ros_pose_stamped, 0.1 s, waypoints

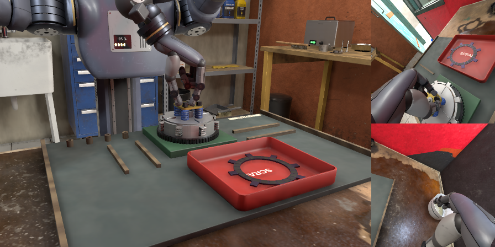R 461 -346 297, 0 0 -100, 92 -39 0, 96, tips 15 -12 123, 21 106 124, 4 106 125, -13 107 122, -28 104 102. L 467 27 109, 1 -1 -100, -36 -93 0, 4, tips 15 -33 124, 15 -60 126, 7 -43 74, -10 -40 66, -21 -40 60. Camera 1061 -232 268, -87 38 -31, 40 92 2
right_pose: {position: {x: 0.4608, y: -0.3464, z: 0.2968}, orientation: {x: 0.832, y: 0.554, z: 0.001, w: 0.000}}
right_gripper: {position: 0.0960}
right_thumb: {thumb_x: 0.0150, thumb_y: -0.0120, thumb_z: 0.1231}
right_index: {index_x: 0.0211, index_y: 0.1056, index_z: 0.1242}
right_middle: {middle_x: 0.0040, middle_y: 0.1063, middle_z: 0.1253}
right_ring: {ring_x: -0.0125, ring_y: 0.1067, ring_z: 0.1216}
right_little: {little_x: -0.0281, little_y: 0.1044, little_z: 0.1022}
left_pose: {position: {x: 0.4670, y: 0.0270, z: 0.1087}, orientation: {x: 0.983, y: -0.181, z: 0.004, w: 0.002}}
left_gripper: {position: 0.0040}
left_thumb: {thumb_x: 0.0148, thumb_y: -0.0328, thumb_z: 0.1245}
left_index: {index_x: 0.0155, index_y: -0.0602, index_z: 0.1258}
left_middle: {middle_x: 0.0065, middle_y: -0.0433, middle_z: 0.0740}
left_ring: {ring_x: -0.0101, ring_y: -0.0401, ring_z: 0.0658}
left_little: {little_x: -0.0213, little_y: -0.0395, little_z: 0.0596}

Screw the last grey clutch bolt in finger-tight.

right_pose: {position: {x: 0.4618, y: -0.3451, z: 0.2973}, orientation: {x: 0.832, y: 0.555, z: -0.002, w: 0.001}}
left_pose: {position: {x: 0.4670, y: 0.0269, z: 0.1067}, orientation: {x: 1.000, y: -0.030, z: 0.000, w: -0.001}}
left_gripper: {position: 0.0008}
left_thumb: {thumb_x: 0.0146, thumb_y: -0.0323, thumb_z: 0.1239}
left_index: {index_x: 0.0160, index_y: -0.0542, index_z: 0.1257}
left_middle: {middle_x: 0.0065, middle_y: -0.0435, middle_z: 0.0732}
left_ring: {ring_x: -0.0102, ring_y: -0.0400, ring_z: 0.0657}
left_little: {little_x: -0.0214, little_y: -0.0396, little_z: 0.0595}
